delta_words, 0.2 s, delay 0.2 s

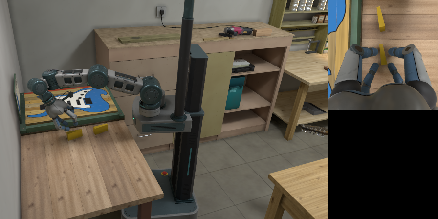R -435 852 1323, 43 87 22, -28 37 -89, 44, tips 0 -32 157, 32 0 157, 0 32 157, -32 0 157. Base. Camera 1770, 3 49 87, 100 -6 0

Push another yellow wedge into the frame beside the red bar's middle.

R left 4 down 16 away 2 tipaway 2 ccw 7 tipright 8 open 1t500500500i500500500m500500500r500500500
